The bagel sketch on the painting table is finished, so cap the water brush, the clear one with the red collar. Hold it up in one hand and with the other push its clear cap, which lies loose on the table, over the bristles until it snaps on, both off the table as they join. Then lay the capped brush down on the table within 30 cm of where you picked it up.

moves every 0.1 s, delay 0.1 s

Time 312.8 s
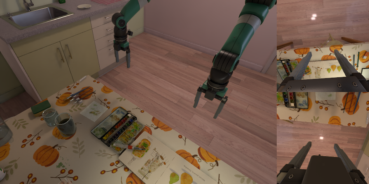C542 R477631458500600500424500566080e516527477 L571632366500600500576500434080e598526398

hold
B500496494
B500488479
B500477462
B501469450
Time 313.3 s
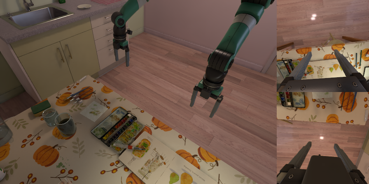C542 R473632467500600500428500570080e513527484 L562631370500600500572500430080e591526401

B501468448
B501473455
B501483471
B501492487
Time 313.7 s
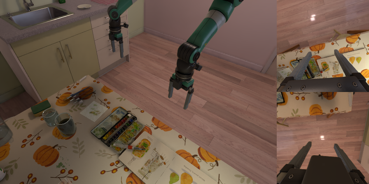C542 R466631489500600500438500578080e509527499 L542632382500600500562500422080e577526407

B502491485
B504482469
B506472453
B507468448
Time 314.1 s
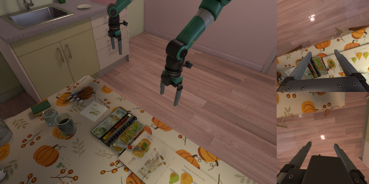C542 R464631500500600500444500583080e507527506 L531631388500600500556500417080e568526410

B507471454
B505481469
hold
hold
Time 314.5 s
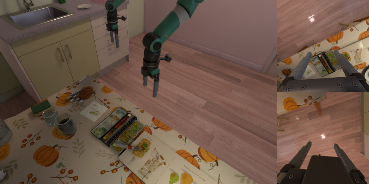C542 R459631521500600500454500589080e503527523 L513632401500600500546500411080e550526420

hold
hold
hold
R501504503503500503460 L500503498496505501460
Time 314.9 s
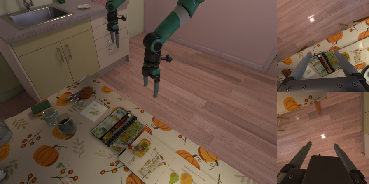C542 R460631519500600500453500588080e503527523 L514631400500600500547500412080e551526419

R503509506506500507460 L500506496492510502460
R504513509510499512460 L501509494488516504460
R502513511511499516460 L499509493485520506460
R498510510511498520465 L497507491482524507465
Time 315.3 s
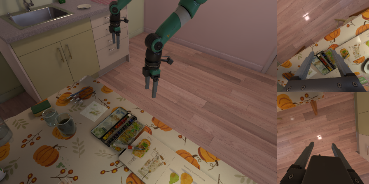C542 R460635522489599510454486588049e510530522 L514634398495599488532491406048e555528423

R494505508509497523500 L495504490480527508500
R489498504506496525500 L493500489479528508500
R485491500503496526500 L492495489479528509500
R479484494499496526500 L489489488479528509500
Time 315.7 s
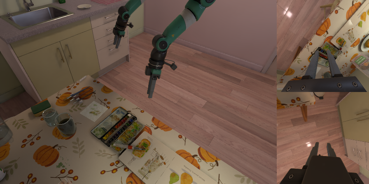C542 R457635524461591517457466584028e521534522 L512635394479593469503469405028e564532429

R476478489496495526500 L487484487478527510500
R473473483493494525500 L485479486478527510500
R472469479491492524500 L485475486478527510500
R471466473488491521500 L484471486478527510500
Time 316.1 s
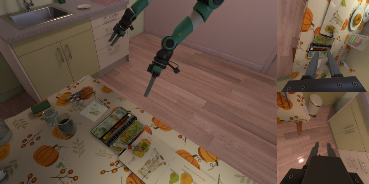C542 R448627519435576508463459584028e529535523 L507628390456579458478445419028e573535432

R471464471487490519500 L482467487478527509500
R471462471487491517500 L480463485477526508500
R471461474488491516500 L480458482476525508500
R472460477489492515500 L480455479475522507500
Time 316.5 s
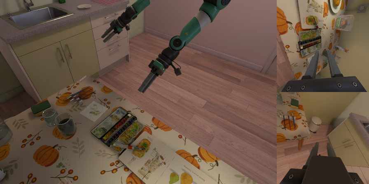C542 R438614509421560490462464585028e532536524 L500616385435562456463424447028e579536434

R473461481491493514500 L481453476474519507500
R473460483492493513500 L482449473472516507500
R472458484492493514500 L482445470470515507500
R473457484492493514500 L481444470469516506500
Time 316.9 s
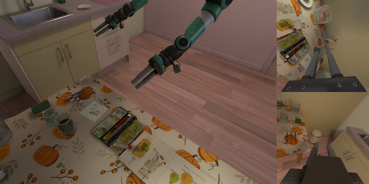C542 R429601503413545477460467586028e530536524 L494599376421542455462409482028e580536434

R473456485492493513500 L480446473469517504500
R474455483492491512500 L480450477470519502500
R475455481492489511500 L481455481470520499500
R477457479493487509500 L483462483471521496500
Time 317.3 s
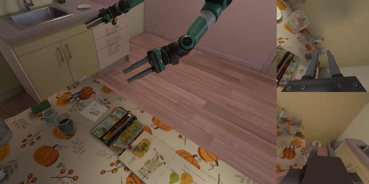C542 R421587498411531467458468585028e527535524 L487584368412525460465408519028e578535431

R478458476494485507500 L484468485473522493500
R478460475495483504500 L485475486474522490500
R478462474497481500500 L487480487475522488500
R478466475500480496500 L488485487476522486500
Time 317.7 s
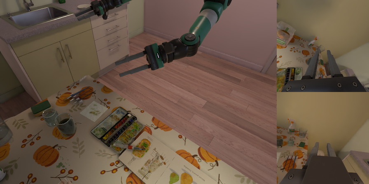C542 R412571489418521447443471577028e518533525 L481572363405523479469427560028e573533420

R479471477503480491500 L490488487477522484500
R480478481506481487500 L491491488478522482500
R482484486510484483500 L493493489479522480500
R486490491513488480500 L495493489481522479500
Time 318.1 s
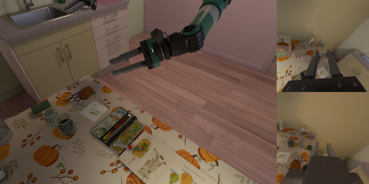C542 R405562481436534431423476560028e503528525 L478568359408539496476452585028e567529410

R489494495514491479500 L496493489481522478500
R492496498515495479500 L498493489482522478500
R495497500516497479500 L498491489483521477500
R498497501517500479500 L500488489484521476500
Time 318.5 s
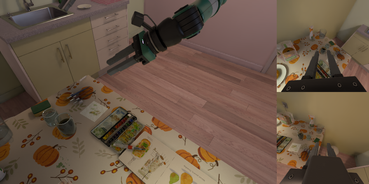C542 R402561480453559434414487550028e491519524 L477566355422562508491477597028e560521399

R500496502517502479500 L502484490484521476500
R502495503517504481500 L503481491485520477500
R503494504515504484500 L504479492487517479500
R504494503512504488500 L504481494490514483500
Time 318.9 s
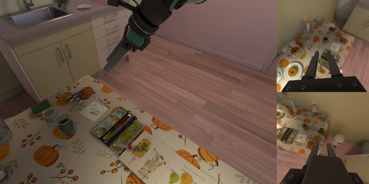C542 R402559481466578448414496550028e483512521 L477561352441580510509494599028e552513393

R503494502509503491500 L504483496493510487500
R503496502506502494500 L503489498496507491500
hold
R501499500
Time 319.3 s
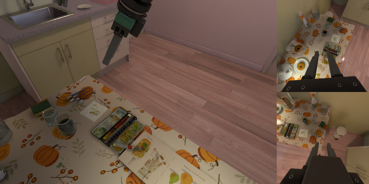C542 R403557482473586457415500553028e479506517 L478555351455589510521500598028e545504390

hold
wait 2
R500501500
R500503500 L500502500
R500507500e500507500 L500507500e500507500
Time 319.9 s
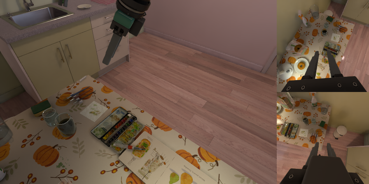C542 R403558481473586457415500553028e479506517 L478555351456589510521500598028e545504390

R500512500e500512500 L500512500e500513500
R500517500e500518500 L500517500e500519500
R500520500e500522500 L500520500e500522500
R500525500e500524500 L500525500e500525500
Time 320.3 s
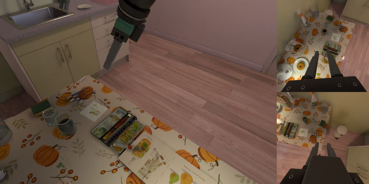C542 R403563481473586457415500553028e479512517 L478561351456589510521500598028e545509390

R500530500e500526500 L500530500e500526501
R500531500e500526500 L500531500e500527501
R500530500e500526500 L500530500e500527501
R500527500e500526500 L499528500e500527501
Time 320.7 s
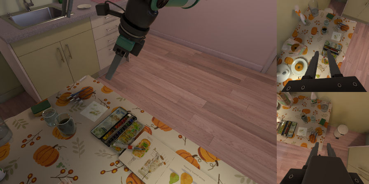C542 R403573481473586457415500553028e479521517 L479571351456589510521500598028e545518390

R500526500e500526500 L500526500e500527500
R500526500e500526500 L500526500e500527500
R500526500e500526500 L500526500e500526500
R500526500e500526500 L500526500e500526500
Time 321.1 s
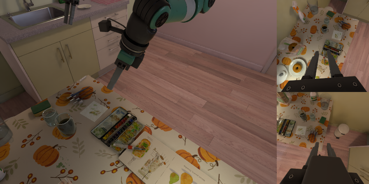C542 R403583481473586457415500553028e479530517 L478580351456589510521500598028e545527390

R500526500e500526500 L500526500e500526500
R500525500e500526500 L500525500e500526500
R500525500e500526500 L500525500e500526500
R500526500e500526500 L500526500e500526500
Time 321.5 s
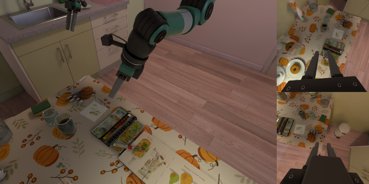C542 R403591481473586457415500553028e479539517 L478589351456589510521500598028e545536390

R500526500e500526500 L500526500e500526500
R500527500e500526500 L500527500e500526500
R500526500e500526500 L500525500e500526500
R500525500e500526500 L500525500e500526500
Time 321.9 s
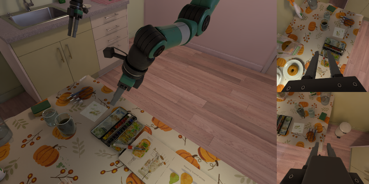C542 R403601481473586457415500553028e479548517 L478598351456589510521500598028e545545390

R500525500e500526500 L500525500e500526500
R500526500e500526500 L500526500e500526500
R500525500e500525500 L500525500e500526500
R500525500e500525500 L500525500e500526500
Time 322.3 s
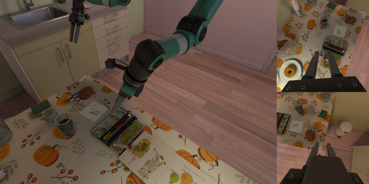C542 R403610481473586457415500553028e479557517 L478607351456589510521500598028e545554390

R500524500e500525500 L500525500e500526500
R500526500e500525500 L500526500e500526500
R500525500e500525500 L500525500e500526500
R500526500e500525500 L500526499e500526500
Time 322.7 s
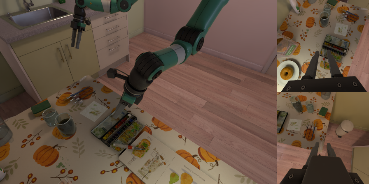C542 R403618481473586457415500553028e479566517 L479616351456589510521500598028e545563390

R500526500e500526500 L500526499e500526500
R500526500e500526500 L500526500e500526500
R500526500e500526500 L500525500e500526501
R500523500e500525500 L500523500e500526500
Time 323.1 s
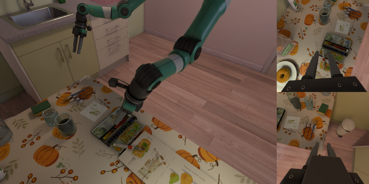C542 R403627481473586457415500553028e479575517 L479625351456589510521500598028e545572390

R500519500e500525500 L500520500e500526500
R500514500e500520499 L499515500e500520500
R500510500e500513500 L499509500e500513500
hold
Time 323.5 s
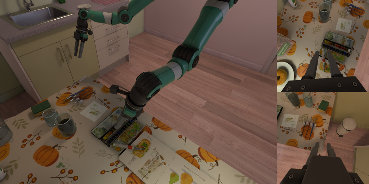C542 R403633481473586457415500553028e479581517 L478630351456589510521500598028e545579390

L500502500
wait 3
R500501500 L500501500
R500505500e500504500 L500505500e500506501
R500512500e500511500 L500512500e500513501
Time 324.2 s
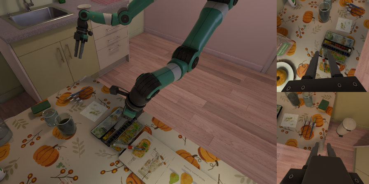C542 R403633481473586457415500553028e479582517 L478631351456589510521500598028e545580390

R500520500e500519500 L500521500e500521501
R500527500e500524500 L500528500e500525501
R500532500e500526500 L500532500e500527501
R500531500e500526500 L500530500e500527501
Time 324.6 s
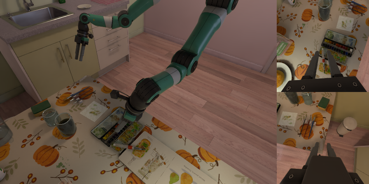C542 R403639481473586457415500553028e479588517 L478637351456589510521500598028e545585390

R500528500e500526500 L500528500e500527501
R500527500e500526500 L500527500e500527501
R500526500e500526500 L500527500e500527501
R500526500e500526500 L500526500e500527500
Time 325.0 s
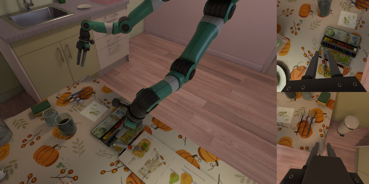C542 R403651481473586457415500553028e479599517 L478649351456589510521500598028e545597390

R500525500e500526500 L500525500e500527500
R500526500e500526500 L500525500e500527500
R500526500e500526500 L500526500e500527500
R500524500e500526500 L500525500e500527500
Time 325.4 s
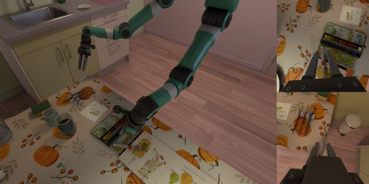C542 R403660481473586457415500553028e479608517 L478658351456589510521500598028e545606390

R500519500e500525500 L500519500e500525500
hold
hold
L500501500
